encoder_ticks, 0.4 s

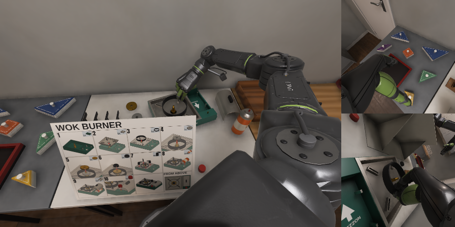R joints 70 64 -87 61 138 -78 -127, 476 -396 97, 26 21 -94, -27 95 13, 0, tips 14 41 123, 24 50 126, 6 52 125, -10 43 56, -22 42 51. L joints 74 41 -35 72 55 -97 52, 615 330 321, -4 -41 -91, -84 -48 25, 96, tips 15 12 123, 21 -106 124, 4 -106 125, -13 -107 122, -28 -104 102. Torso joints 473. Base. Head -36 51. Camera 86 -46 616, 51 -37 -78, -59 -81 0
2848,2779,1059,2746,3623,1156,604,0,14,41,123,24,50,126,6,52,125,-10,43,56,-22,42,51,2891,2513,1648,2865,2670,940,2636,96,15,12,123,21,-106,124,4,-106,125,-13,-107,122,-28,-104,102,473,0,0,2048,1639,2627

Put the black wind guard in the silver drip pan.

2805,2724,1077,2631,3672,1102,546,0,24,83,95,16,26,113,4,29,109,-10,42,56,-22,42,51,2890,2514,1648,2867,2670,940,2637,96,15,12,123,21,-106,124,4,-106,125,-13,-107,122,-28,-104,102,473,0,0,2048,1640,2626
